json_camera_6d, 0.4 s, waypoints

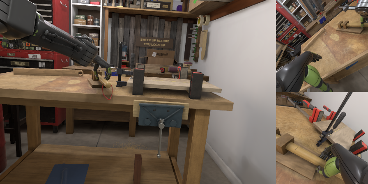R -209 -80 1096, -14 91 38, 93 -1 36, 25, tips 15 28 124, 21 67 125, 4 68 125, -13 67 122, -27 66 109. L -564 -209 861, -6 98 20, 4 20 -98, 96, tips 15 12 123, 21 -106 124, 4 -106 125, -13 -107 122, -28 -104 102. Camera 1114, 6 -98 -20
{"right": {"position": [-0.209, -0.080, 1.096], "rotation": [-0.335, -0.404, 0.851, 0.932, -0.012, 0.361], "gripper": 0.025, "thumb": [0.015, 0.028, 0.124], "index": [0.021, 0.067, 0.125], "middle": [0.004, 0.068, 0.125], "ring": [-0.013, 0.067, 0.122], "little": [-0.027, 0.066, 0.109]}, "left": {"position": [-0.564, -0.209, 0.861], "rotation": [0.997, 0.054, 0.054, 0.042, 0.201, -0.979], "gripper": 0.096, "thumb": [0.015, 0.012, 0.123], "index": [0.021, -0.106, 0.124], "middle": [0.004, -0.106, 0.125], "ring": [-0.013, -0.107, 0.122], "little": [-0.028, -0.104, 0.102]}}

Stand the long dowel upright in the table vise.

{"right": {"position": [-0.204, -0.079, 1.084], "rotation": [-0.335, -0.412, 0.847, 0.932, -0.011, 0.363], "gripper": 0.008, "thumb": [0.017, 0.050, 0.117], "index": [0.021, 0.056, 0.122], "middle": [0.004, 0.063, 0.123], "ring": [-0.012, 0.064, 0.121], "little": [-0.027, 0.065, 0.109]}, "left": {"position": [-0.564, -0.209, 0.861], "rotation": [0.997, 0.054, 0.054, 0.042, 0.203, -0.978], "gripper": 0.096, "thumb": [0.015, 0.012, 0.123], "index": [0.021, -0.106, 0.124], "middle": [0.004, -0.106, 0.125], "ring": [-0.013, -0.107, 0.122], "little": [-0.028, -0.104, 0.102]}}
